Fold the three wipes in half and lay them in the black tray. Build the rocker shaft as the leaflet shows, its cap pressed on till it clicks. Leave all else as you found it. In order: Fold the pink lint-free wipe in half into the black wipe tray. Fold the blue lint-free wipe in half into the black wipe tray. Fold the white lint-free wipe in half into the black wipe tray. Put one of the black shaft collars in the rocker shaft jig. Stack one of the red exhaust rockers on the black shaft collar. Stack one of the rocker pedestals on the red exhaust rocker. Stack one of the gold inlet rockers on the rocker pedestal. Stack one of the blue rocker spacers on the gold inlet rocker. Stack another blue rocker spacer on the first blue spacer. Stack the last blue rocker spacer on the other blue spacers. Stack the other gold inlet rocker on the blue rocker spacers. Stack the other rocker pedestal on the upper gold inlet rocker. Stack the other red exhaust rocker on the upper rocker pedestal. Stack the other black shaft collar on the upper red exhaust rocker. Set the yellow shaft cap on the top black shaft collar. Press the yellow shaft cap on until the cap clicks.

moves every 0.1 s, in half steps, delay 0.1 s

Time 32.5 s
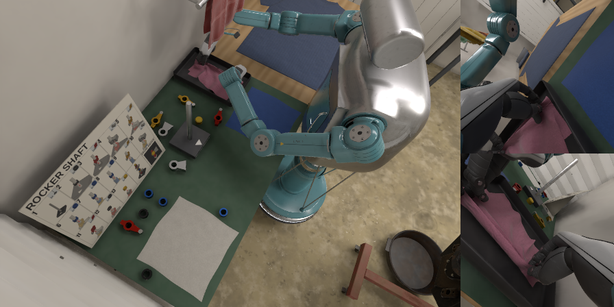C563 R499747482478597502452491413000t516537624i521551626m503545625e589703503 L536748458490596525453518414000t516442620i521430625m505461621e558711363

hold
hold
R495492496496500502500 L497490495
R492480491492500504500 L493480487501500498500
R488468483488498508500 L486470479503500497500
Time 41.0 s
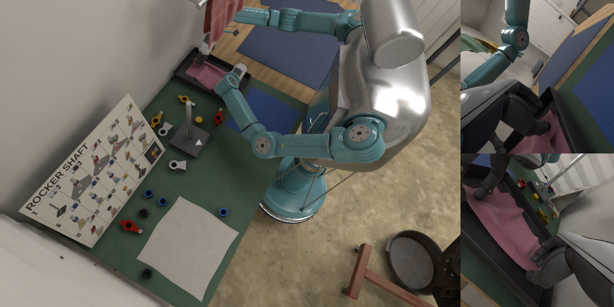C563 R499746484482598511453501412019t515530624i521564625m504564625e587699503 L538747463500590544456540420033t515481626i521434626m504433626e560713362

R505470494489500504500 L503466493492502504500t501499500
R510466488485500506500 L506458487489502504500t499487499
R514474480483500505500 L508466481489500504500t499486499
R515484476485500503500 L510478478487500503500t499489499
R517494470490500500500 L514492473486500501500t500494499
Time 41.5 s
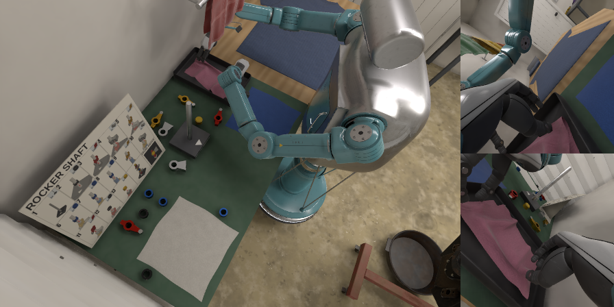C563 R501739481478598501453490413019t515530624i521564625m504564625e590700506 L539739460498593537455532417031t516479626i521434626m504433626e555709359

R519498467495500496500 L518496468487502500500
R524500460499498494500 L523500462487502500500
R527500455499498494500 L525500456486502501500
R530502450498500493500 L530500450486500501500
R534500445498500493500 L534498445484500500500
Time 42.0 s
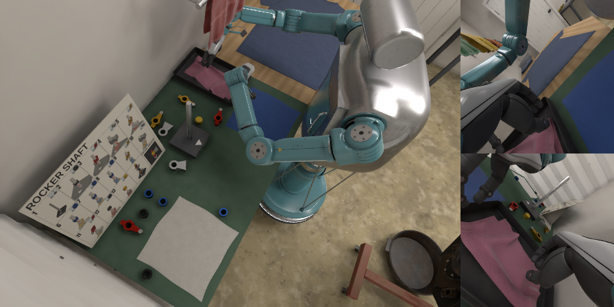C563 R507738471481598496453487413019t515530624i521564625m504564625e594704507 L544738450497597525454521414025t516473625i521434626m504433626e553707352

R538500441498498493500 L536500439484502500500e501506457
R540500435499498494500 L540500435484502500500
R544500427499500494500 L545502428486502501500
R546500424498500493500 L546500424486502501500
R546500427497498495500 L546500424487502500500
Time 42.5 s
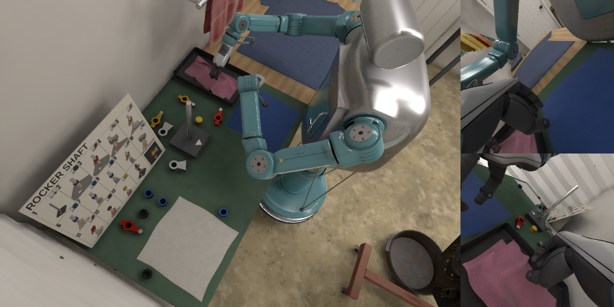C563 R517738455486599495452489413019t515530624i521564625m504564625e596707507 L554738433496599513453509412025t516473625i521434626m504433626e553708339

R544500433498498496500 L543500432487500500500
R535500444498500496500 L535502444490500500500
R526500459 L526500459493500499500
R513502477 L515500479
L505500494
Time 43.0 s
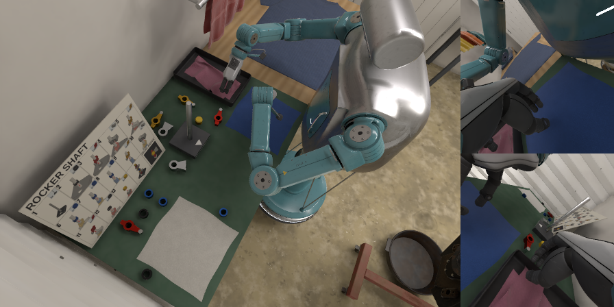C563 R527738439490599494452489413019t515530624i521564625m504564625e597711504 L564738417495600503453501412025t516473625i521434626m504433626e555708326

hold
hold
B496502500
B484505500
R503498500 B469509500
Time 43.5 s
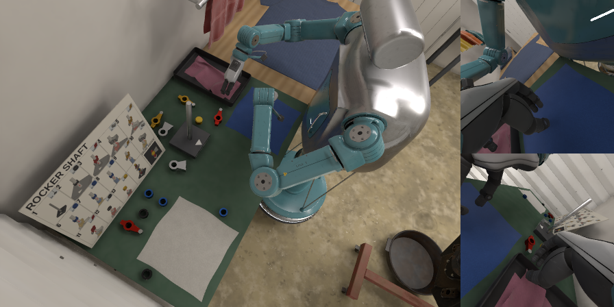C563 R528738438490599493452489413019t515530624i521564625m504564625e598712503 L565738415495600503453500412025t516473625i521434626m504433626e556708326

B458512499
B455513499
B461511499
B475508500
hold
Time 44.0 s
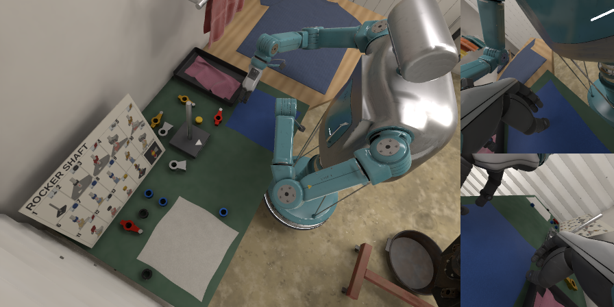C563 R547737428490599493452489413019t515530624i521564625m504564625e617712493 L585737405495600503452500412025t516473625i521434626m504433626e574708316

L496502502498500499500
hold
hold
hold
hold
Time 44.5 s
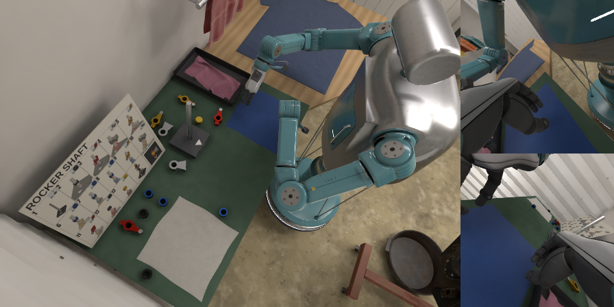C563 R549738427490599493452489413019t515530624i521564625m504564625e619712492 L586738405495600502452500412025t516473625i521434626m504433626e576708315

hold
hold
R501508498503500500500t500498500i500502500m500502500 L500508500i500499500
R498516499505500497500t500492500i500507500m500507500 L500516500t499505500i500495500m500495500
R498524499507500495500i500507500m500507500 L500524500
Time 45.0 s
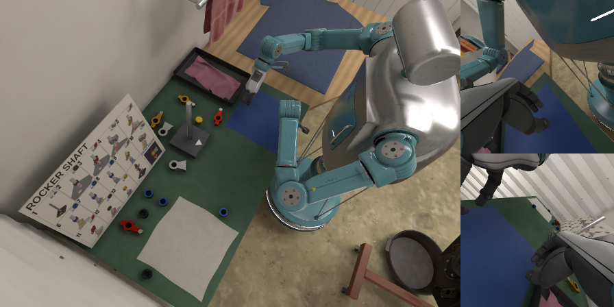C563 R549738427490599494452490413019t515530624i521564625m504564625e619712492 L586738404495600502452500412025t516473625i521433626m504433626e576708315

R498526499509500495500 L501528498
R500528497509498495500 L501528498
R500526497509498495500 L498526499
R500522500 L500522500
R500520500 L500520500
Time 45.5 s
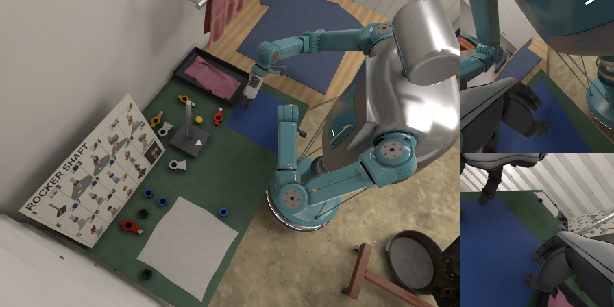C563 R549745427495600501453499412034t515522624i521571625m504571625e616712489 L586745404495600502452500412035t515478625i521429626m504428626e578711314

R501520498 L500520500
R501518498 L500518500
R500516500 L500516500
R500512500 L500514500
R500508500 L500510500
